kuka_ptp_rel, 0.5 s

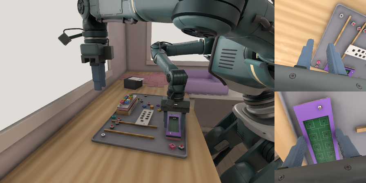R joints 85 6 -106 111 -100 75 23, 289 45 37, -2 1 -100, 99 -11 -2, 57. L joints 109 33 -101 76 -75 94 -138, 541 197 255, 0 1 -100, 0 -100 -1, 26. Torso joints 337. Base. Camera 376 629 390, 11 -94 -33, -99 -12 0

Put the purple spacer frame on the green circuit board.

R: PTP_REL {A1 -0.26, A2 0.23, A3 -0.31, A4 -0.08, A5 -0.37, A6 -0.25, A7 -0.20}
R: GRIP(51.2)
